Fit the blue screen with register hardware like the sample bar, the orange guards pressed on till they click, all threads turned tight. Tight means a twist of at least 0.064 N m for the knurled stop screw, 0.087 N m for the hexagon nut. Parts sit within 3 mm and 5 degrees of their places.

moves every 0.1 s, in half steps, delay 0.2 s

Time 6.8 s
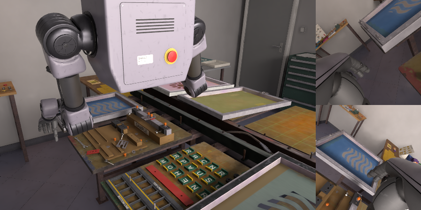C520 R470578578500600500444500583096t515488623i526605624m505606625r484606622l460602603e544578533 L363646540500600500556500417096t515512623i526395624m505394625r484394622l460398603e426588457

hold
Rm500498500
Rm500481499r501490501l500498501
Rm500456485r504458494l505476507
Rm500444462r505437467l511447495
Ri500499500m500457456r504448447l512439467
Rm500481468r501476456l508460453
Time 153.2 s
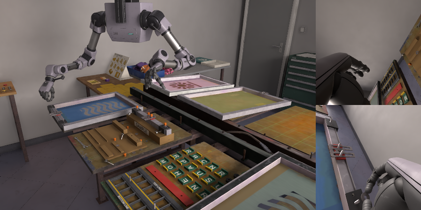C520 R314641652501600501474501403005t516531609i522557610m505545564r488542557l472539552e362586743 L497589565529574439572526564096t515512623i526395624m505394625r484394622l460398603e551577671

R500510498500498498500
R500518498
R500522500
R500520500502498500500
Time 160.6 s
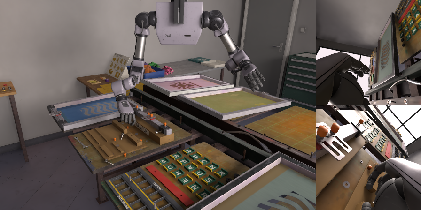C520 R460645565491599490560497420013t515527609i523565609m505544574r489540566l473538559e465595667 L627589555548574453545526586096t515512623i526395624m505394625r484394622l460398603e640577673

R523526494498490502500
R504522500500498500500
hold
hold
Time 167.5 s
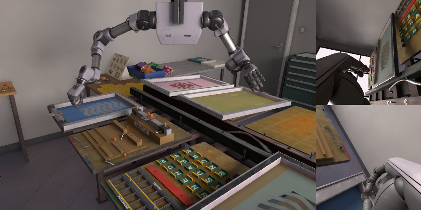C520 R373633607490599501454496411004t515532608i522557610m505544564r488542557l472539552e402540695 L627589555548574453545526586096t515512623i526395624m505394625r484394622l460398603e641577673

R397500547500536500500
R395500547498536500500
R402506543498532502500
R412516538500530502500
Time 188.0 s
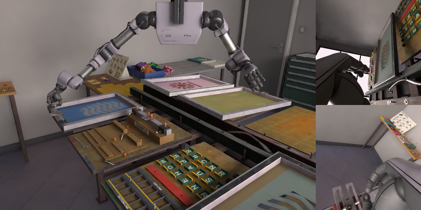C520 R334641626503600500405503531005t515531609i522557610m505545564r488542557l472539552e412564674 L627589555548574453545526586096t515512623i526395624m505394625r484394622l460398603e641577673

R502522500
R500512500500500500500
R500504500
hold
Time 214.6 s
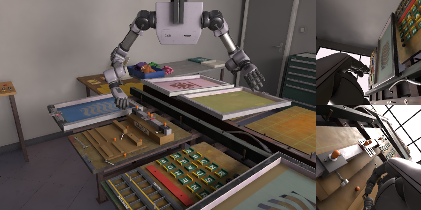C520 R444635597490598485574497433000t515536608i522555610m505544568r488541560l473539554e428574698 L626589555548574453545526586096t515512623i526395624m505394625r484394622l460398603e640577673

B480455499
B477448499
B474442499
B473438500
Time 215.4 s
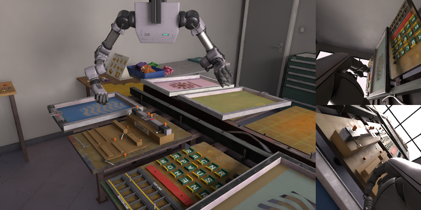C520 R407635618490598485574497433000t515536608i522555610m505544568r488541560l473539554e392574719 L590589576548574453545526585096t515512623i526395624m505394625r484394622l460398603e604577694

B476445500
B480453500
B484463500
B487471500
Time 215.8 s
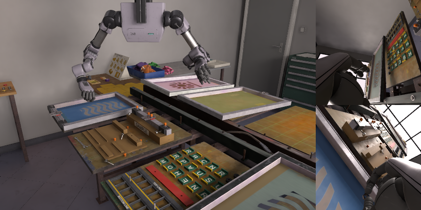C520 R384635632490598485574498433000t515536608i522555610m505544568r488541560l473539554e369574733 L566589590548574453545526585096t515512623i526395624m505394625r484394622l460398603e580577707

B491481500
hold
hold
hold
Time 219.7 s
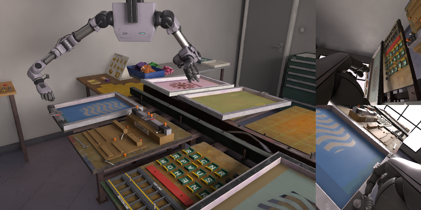C520 R315642651506600506574500433000t515536608i522555610m505544568r488541560l473539554e332554720 L553589597548574452545526585096t515512623i526395624m505394625r484394622l460398603e568577714

R500512500502500500500
R500508500
R500504500
hold
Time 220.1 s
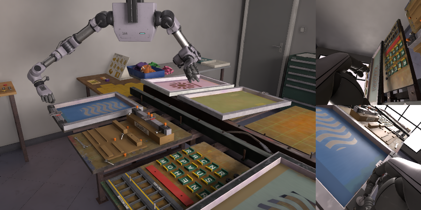C520 R315645651507600507575500433000t515536608i522555610m505544568r488541560l473539554e334558717 L554589597548574452545526585096t515512623i526395624m505394625r484394622l460398603e568577714

hold
R500502498
hold
R500504500
R500504500
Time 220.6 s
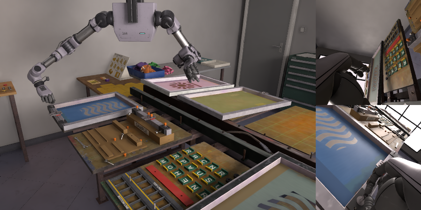C520 R315646651507600507575500433000t515536608i522555610m505544568r488541560l473539554e335559717 L554589597548574452545526585096t515512623i526395624m505394625r484394622l460398603e568577714

hold
hold
hold
R500500500500502500500
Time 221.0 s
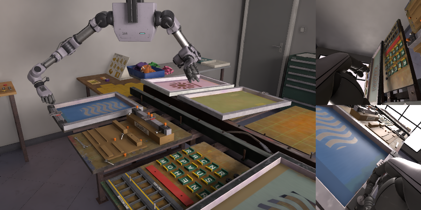C520 R315647651507600507575500433000t515536608i522555610m505544568r488541560l473539554e335560716 L554589597548574452545526585096t515512623i526395624m505394625r484394622l460398603e568577714

R500500502
hold
hold
hold
R500500498
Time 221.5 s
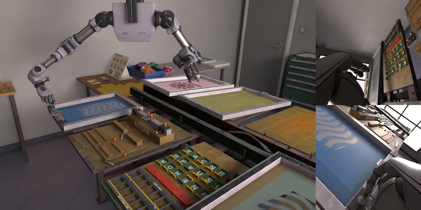C520 R315646652507600507574500433000t515536608i522555610m505544568r488541560l473539554e335559717 L554589597548574452545526585096t515512623i526395624m505394625r484394622l460398603e568577714

hold
R500500498498498500500
hold
R500500500500500500500
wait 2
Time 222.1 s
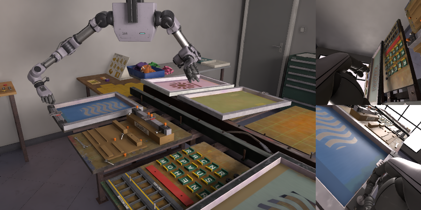C520 R315646651507600506575499433000t515536608i522555610m505544568r488541560l473539554e335559716 L554589597548574452545526585096t515512623i526395624m505394625r484394622l460398603e568577714

hold
hold
R500500502
hold
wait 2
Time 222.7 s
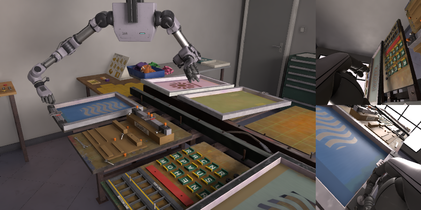C520 R315647651507600507574500433000t515536608i522555610m505544568r488541560l473539554e335559716 L554589597548574452545526585096t515512623i526395624m505394625r484394622l460398603e568577714

R500502500
R500506500
R500512498
R500516498
R500512500
hold
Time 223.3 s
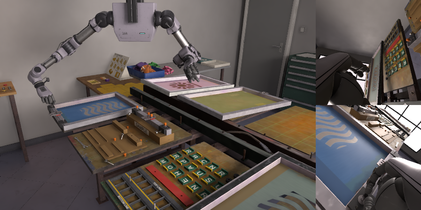C520 R315648651507600507574500433000t515536608i522555610m505544568r488541560l473539554e336560716 L554589597548574452545526585096t515512623i526395624m505394625r484394622l460398603e568577714

hold
Rt501501500
Rt500501500i500499500
Rt500499500i500501500
hold
Rt500498500i500502500
Rt500497500i500504500m500500502r500499502l500499502
Rm500500504r500499504l500499503
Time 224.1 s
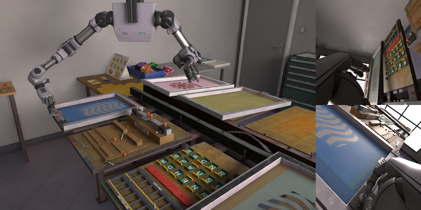C520 R315649651507600507574500433000t515536608i522556610m505544568r488541560l473539554e337562715 L554589597548574452545526585096t515512623i526395624m505394625r484394622l460398603e568577714

Rm500500505r500499504l500499504
R500500500500500502500m500500504r500500503
R502502502493500507500t501500500r500500502l500500502
R504502504487500513500
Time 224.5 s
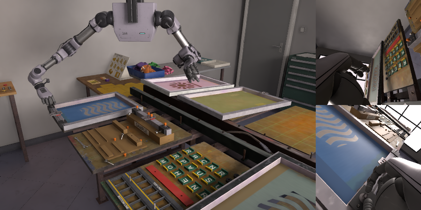C520 R315649651507600507574500433003t515533608i522560610m505543572r489540564l473538558e337562715 L554589597548574452545526585096t515512623i526395624m505394625r484394622l460398603e568577714

R504502504489498509500m500500501
R502500500496490504500
R502500496498462502500
R502500500500432500500
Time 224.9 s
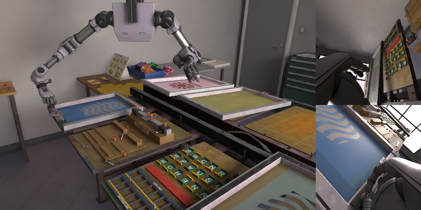C520 R315650652500600501575500434003t516533608i522560610m505543574r489540566l473538559e335559720 L554589597548574452545526585096t515512623i526395624m505394625r484394622l460398603e568577714

R504500500500416500500
R504500498500410500500
R504500500502410500500
R504500500502418500500
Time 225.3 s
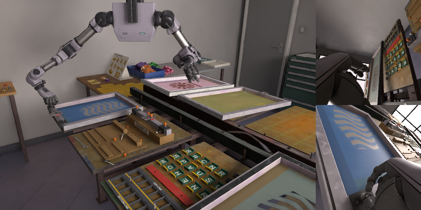C520 R315650652499600499597500475003t516533608i522560610m505543574r489540566l473538559e339565709 L554589597548574452545526585096t515512623i526395624m505394625r484394622l460398603e568577714

R504498500502446500500
hold
hold
R500500500502500500500
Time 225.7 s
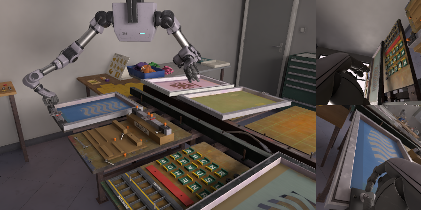C520 R316649652500600499598500522003t516533608i522560610m505543574r489540566l473538559e345569694 L554589597548574452545526585096t515512623i526395624m505394625r484394622l460398603e568577714

R500500500
hold
hold
hold
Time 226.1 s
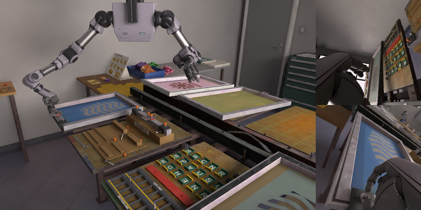C520 R316650652500600500597500522003t516533608i522560610m505543574r489540566l473538559e345569693 L554589597548574452545526585096t515512623i526395624m505394625r484394622l460398603e568577714

R500500500500492500500t500503500i500496500
R500500500500484500500t500505500i500495500
R500500500500490500500i500495500
R500500500500508500500t500499500i500495500
R498502500500550500500t500500499i500499499
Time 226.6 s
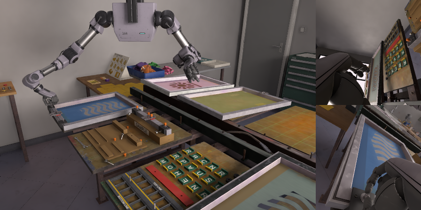C520 R316649652500600500596500529000t516536608i522556610m505543574r489540566l473538559e346570692 L554589597548574452545526585096t515512623i526395624m505394625r484394622l460398603e568577714

R496504500500594502500t501503498i500496497m500500498r500500499l500500499
R494502499500616500500m500500497r500500497l500500498
R496500502498622500500t501504498i500495497m500500497
R496498502498624500500t501505498i500494497m500500497r500500497l500500498
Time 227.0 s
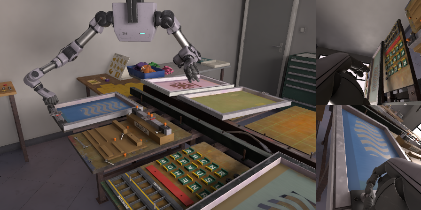C520 R315650652499600501599501486000t515536608i522556610m505544573r489540565l473538559e342568700 L554589597548574452545526585096t515512623i526395624m505394625r484394622l460398603e568577714

R496498502498622498500m500500497r500500497l500500498
R496500502498600498500t501506497i499493496m500500497l500500498
R498500502498580500500t501507497m500500497r500500497l500500498
R498500502498566500500t501508496i499491495m500500497r500501497l500500498
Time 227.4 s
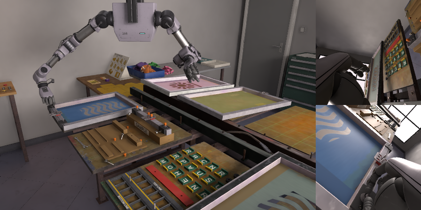C520 R315650652500600501555501417000t516536608i522556610m505544569r489540561l473538556e334556724 L554589597548574452545526585096t515512623i526395624m505394625r484394622l460398603e568577714

R498502502498562500500m500500497l500501498
R500500502498560500500m500500497r500501498l500501498
R500500502498558500500t501508497r500501498l500501498
R500500500500556500500
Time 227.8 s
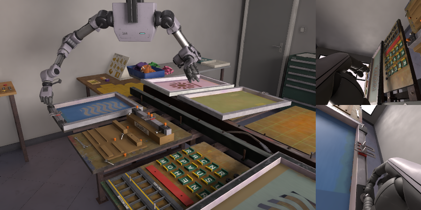C520 R314650652500600501511501401000t515535608i522556610m505544566r488541558l473538554e334552734 L554589597548574452545526585096t515512623i526395624m505394625r484394622l460398603e568577714

R500500500500556502500m500501498r500501499l500501498
R500500500500564502500
R502502502500576502500
R500502502500584502500
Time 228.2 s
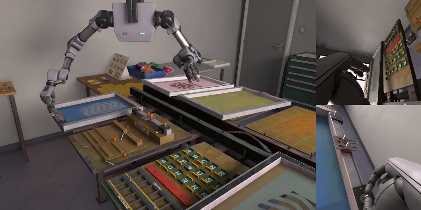C520 R314650652501600501471501404000t515535608i522555610m505544563r488542556l472539551e341558741 L553589597548574452545526585096t515512623i526395624m505394625r484394622l460398603e568577714

R500502502500596502500
R500502502500610502500
R502502502500618502500
R504502502500626500500
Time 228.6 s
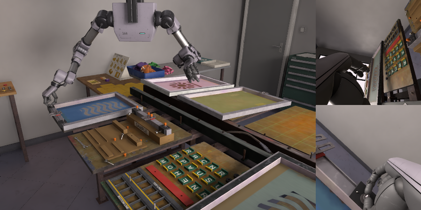C520 R314650653501600500421501438000t515535609i522555610m505545563r488542556l472540551e351568742 L554589597548574452545526585096t515512623i526395624m505394625r484394622l460398603e568577714

R504502502502626500500
R504502502502622500500
R504502500502620500500
R506502501504618498500
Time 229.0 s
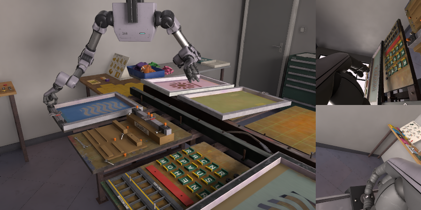C520 R315650653500600499402501521000t515535608i522555610m505545563r488542556l472540551e364583728 L554589597548574452545526585096t515512623i526395624m505394625r484394622l460398603e568577714

R506500499504586498500
Rt503509496l500501500
hold
hold
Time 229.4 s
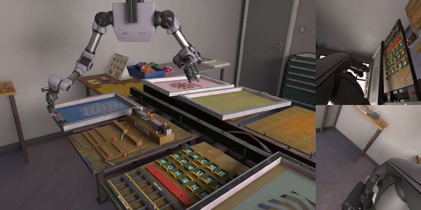C520 R315650653499600499438501578000t515535609i522555610m505545563r488542556l472540551e367587708 L553589597548574452545526585096t515512623i526395624m505394625r484394622l460398603e568577714

R498502500t501508496i499493496
R496502500500488500500t500503498i500497498
R496502500500448500500t500499500i500501500
R494502501500406500500
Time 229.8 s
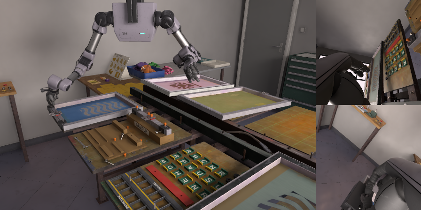C520 R315650653500600500438500578000t516535608i522555610m505545563r488542556l472541551e367587706 L554589597548574452545526585096t515512623i526395624m505394625r484394622l460398603e568577714

R496502504500382500500
R496500502500376500500t500499500i500502500
R496500500500376500500t499497500i500503500
R496500498498376500500
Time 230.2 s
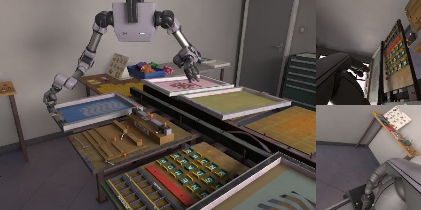C520 R314650653500600500403500524001t516534608i522556610m505545563r488542556l472541551e366586721 L554589597548574452545526585096t515512623i526395624m505394625r484394622l460398603e568577714

R498500498498374500500t500497500
R500498498498380500500t500500501i500502500m500499504r500499504l500498503
R500498496498394498500t500502500m500499506r500499505l500499504
R500498496498410498500m500501507r500499505l500499504
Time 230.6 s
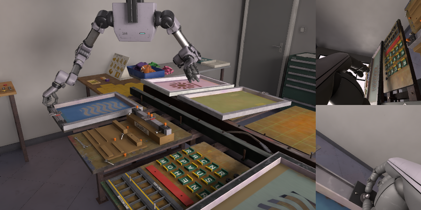C520 R314650653500600501419501441006t516531608i522559610m505545563r488542556l472541551e355573740 L554589597548574452545526585096t515512623i526395624m505394625r484394622l460398603e568577714

R500498496498418500500m500500506r500499505l500499505
R498498498498428500500m500500506r500499505
R498500500500438500500m500499504r500499504l500499504
R498500498500442500500l500499502
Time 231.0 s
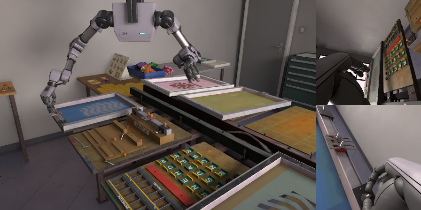C520 R314650652500600501470500405004t516533608i522560610m505544571r489541563l473539557e344561742 L554589597548574452545526585096t515512623i526395624m505394625r484394622l460398603e568577714

R500500498500442498500m500500501
R502498498500438498500
R504496496500436498500
R504498496500434500500
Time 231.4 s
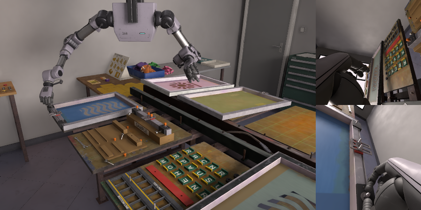C520 R313650652500600500511500401004t516533608i522560610m505544574r489540566l473538559e336553736 L554589597548574452545526585096t515512623i526395624m505394625r484394622l460398603e568577714

R504498496500428498500
R504500498502410498500
R504500498502390500500
R506500501502378500500
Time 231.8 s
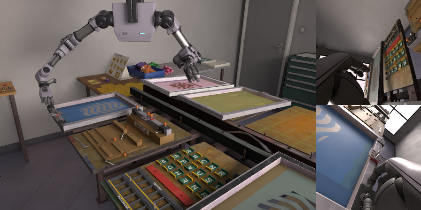C520 R314650651500600500556500417004t516533608i522560610m505544574r489540566l473537559e333554727 L554589597548574452545526585096t515512623i526395624m505394625r484394622l460398603e568577714

R506500503502378500500
R506502503504378500500
R508500503504384500500
R506498501504424498500
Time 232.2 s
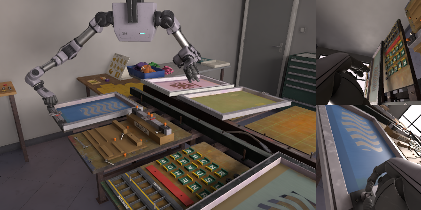C520 R315650652499600498599501487004t516533608i522560610m505544574r489540566l473537559e340566706 L553589597548574452545526585096t515512623i526395624m505394625r484394622l460398603e568577714

R502498502506468501500
hold
R502502502
hold
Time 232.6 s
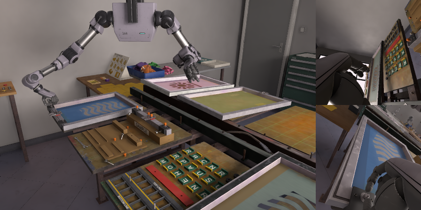C520 R315649652500600500595500531004t516533608i522560610m505544574r489540566l473537559e346570690 L553589597548574452545526585096t515512623i526395624m505394625r484394622l460398603e568577714

R500500502500500500500
R500500500500502500500t500503500i500497500
R498500500500506500500t500505500i500495500
R498500500500510500500
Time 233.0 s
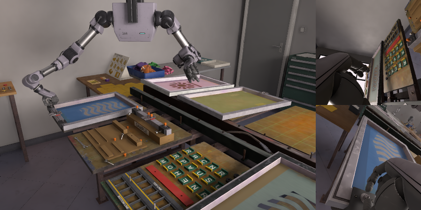C520 R315650652500600500595500531004t516533608i522560610m505544574r489540566l473537559e347570690 L554589597548574452545526585096t515512623i526395624m505394625r484394622l460398603e568577714

R498500500500510500500t500499500i500495500
R500502500500532500500t500499499i500499499
R498502500500574500500t501502498i500497497m500500499r500500499l500500499
R494500501500606500500t501504498i500497498m500500497r500500497l500500498
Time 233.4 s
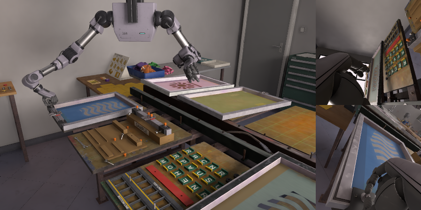C520 R315650652500600500597500524000t515536608i522555610m505544574r489540566l473537559e346569691 L554589597548574452545526585096t515512623i526395624m505394625r484394622l460398603e568577714

R494500501500620500500t501505499l500500497
R496500502498624500500i500495498m500500497r500500497
R496500502498622500500t501505498i500494497m500500497r500500497l500500498
R498500502498610500500t501505498i500493496m500500497l500500498
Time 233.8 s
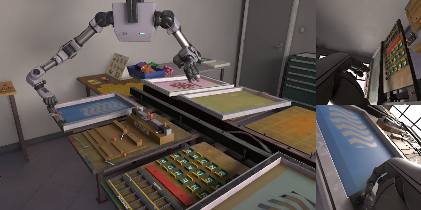C520 R314650651499600501588501453000t515536608i522556610m505544571r489540563l473537557e339565709 L554589597548574452545526585096t515512623i526395624m505394625r484394622l460398603e568577714

R498500502498586500500t501506498i500492496m500500497r500500497l500500498
R500500502498570500500t501507497i499492495m500500497l500500498
R500500502498562500500
R500502502498560500500i499491495m500500497r500501498l500501498
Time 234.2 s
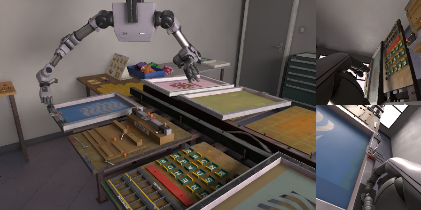C520 R314650652500600502536502407000t516536608i522556610m505544568r489540560l473537555e333553729 L554589597548574452545526585096t515512623i526395624m505394625r484394622l460398603e568577714

R500500502498560500500
R500500502498558500500
R500500500498556500500m500501498r500501499l500501499
R502500500498560502500
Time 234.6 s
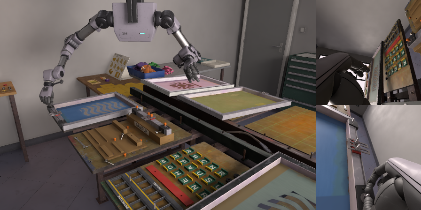C520 R314650652501600501495501400000t515536608i522556610m505544565r488541557l473538553e336554737 L554589597548574452545526585096t515512623i526395624m505394625r484394622l460398603e568577714

R502500502500572502500
R502502502500580502500t502508496r500501499l500501499
R500502502500592500500
R502502502500606500500
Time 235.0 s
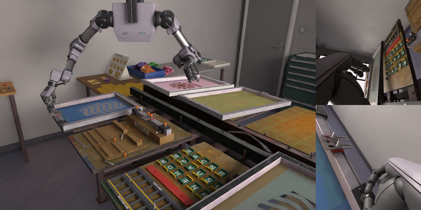C520 R314650653501600501451501413000t515536608i522556610m505545563r488542557l472539552e344561742 L553589597548574452545526585096t515512623i526395624m505394625r484394622l460398603e568577714

R502502502500618502500
R504502502500622502500
R504502502500624500500
R504502500502622500500
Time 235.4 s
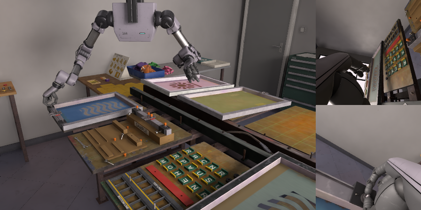C520 R314650653501600499405500470000t515535608i522556610m505545563r488543556l472540551e356574739 L554589597548574452545526585096t515512623i526395624m505394625r484394622l460398603e568577714

R506502501502622500500
R506500499502622500500
R506500499502602498500
R504500498504556498500
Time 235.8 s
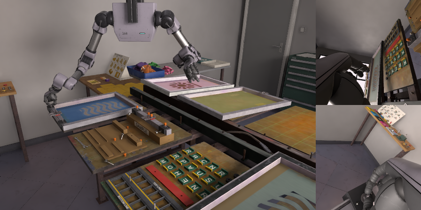C520 R315650654500600498415501553000t515535608i522555610m505545563r488543556l472540551e366586719 L554589597548574452545526585096t515512623i526395624m505394625r484394622l460398603e568577714

hold
hold
hold
R500500502500496500500t501505498i500495497
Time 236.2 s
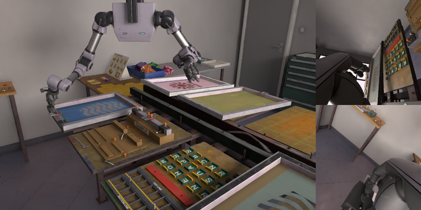C520 R315650653500600500439500579000t515535608i522555610m505545563r488543556l472540551e367587706 L553589597548574452545526585096t515512623i526395624m505394625r484394622l460398603e568577714

R496500502500486500500t500501500i500499500
R494502501500446500500t500499500i500501500
R494502501500404500500
R496502504500380500500t500498500i500502500
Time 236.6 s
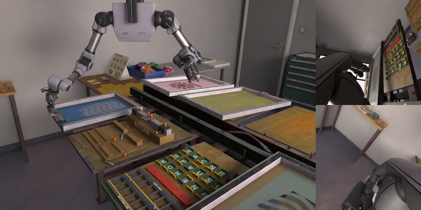C520 R315650653500600500433500574000t515535609i522555610m505545563r488543556l472540551e367587707 L554589597548574452545526585096t515512623i526395624m505394625r484394622l460398603e568577714

R496500502500376500500i500502500
R494498497498374500500t500498500i500503500
R496500498498374500500t500498500
R498500496498376500500
